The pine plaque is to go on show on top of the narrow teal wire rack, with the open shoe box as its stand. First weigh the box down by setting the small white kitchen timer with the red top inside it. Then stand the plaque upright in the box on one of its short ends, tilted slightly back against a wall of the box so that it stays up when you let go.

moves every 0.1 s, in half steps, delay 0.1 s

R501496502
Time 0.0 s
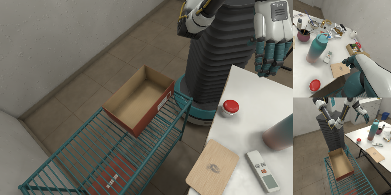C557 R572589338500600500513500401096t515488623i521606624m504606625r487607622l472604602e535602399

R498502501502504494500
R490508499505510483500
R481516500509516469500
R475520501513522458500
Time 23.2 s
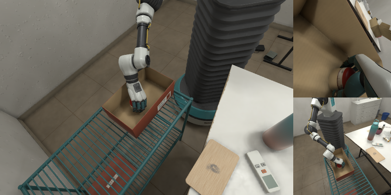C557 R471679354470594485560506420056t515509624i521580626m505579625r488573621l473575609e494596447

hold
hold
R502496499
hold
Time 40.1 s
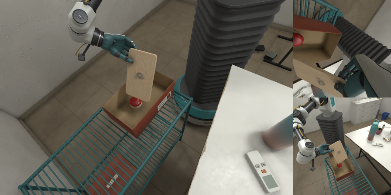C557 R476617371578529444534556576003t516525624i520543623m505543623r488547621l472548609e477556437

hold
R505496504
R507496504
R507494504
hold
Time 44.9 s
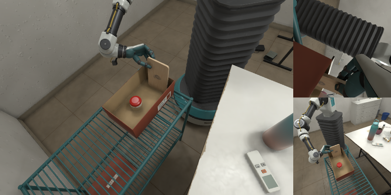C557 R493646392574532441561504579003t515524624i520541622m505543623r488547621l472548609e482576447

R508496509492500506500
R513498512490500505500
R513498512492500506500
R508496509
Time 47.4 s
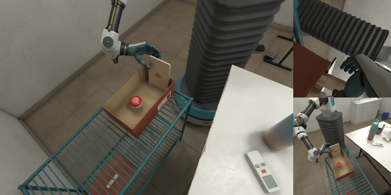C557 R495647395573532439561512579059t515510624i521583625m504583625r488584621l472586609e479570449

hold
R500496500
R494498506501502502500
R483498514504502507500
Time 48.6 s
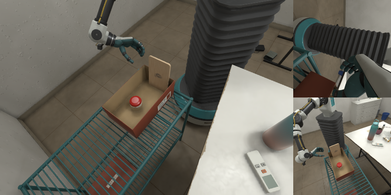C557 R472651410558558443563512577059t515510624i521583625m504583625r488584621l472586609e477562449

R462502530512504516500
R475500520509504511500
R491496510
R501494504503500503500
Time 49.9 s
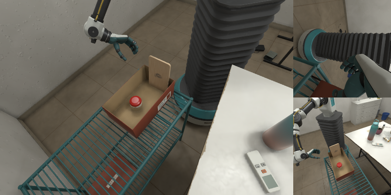C557 R462654418548571448563512576059t515510624i521583625m504583625r488584621l472586609e477560448

hold
hold
hold
hold
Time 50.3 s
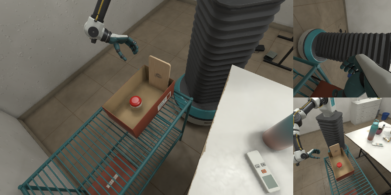C557 R462654418548571448563512576059t515510624i521583625m504583625r488584621l472586609e477560448

hold
hold
hold
hold
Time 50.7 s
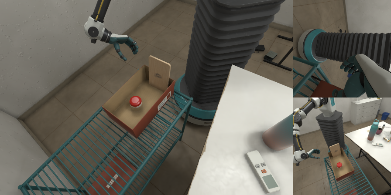C557 R462654418548571448563512576059t515510624i521583625m504583625r488584621l472586609e477560448

done
